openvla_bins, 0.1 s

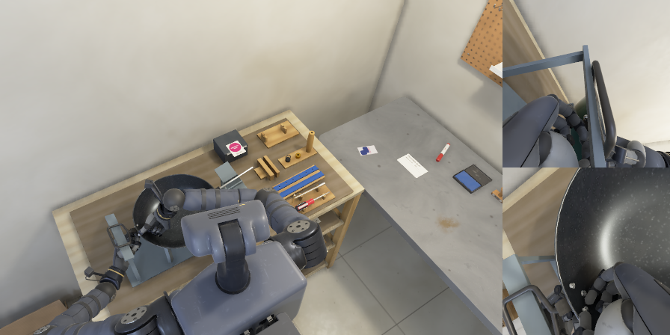R -387 235 1462, -69 72 5, 8 0 100, 3, tips 18 34 106, 18 60 108, 7 43 73, -10 40 64, -21 39 58. L -391 237 1465, 78 -62 2, 44 53 -73, 0, tips 19 -37 107, 19 -54 108, 7 -44 66, -10 -42 58, -22 -41 53. Base. Camera 1478, 2 -62 -78

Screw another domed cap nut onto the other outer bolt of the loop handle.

128 128 128 128 128 128 7 128 130 128 128 126 128 128 128 128 128 128 128 128 128 128 128 128 128 128 128 128 0 128 128 128 128 128 128 128 128 128 128 128 128 128 128 128 128 128 128
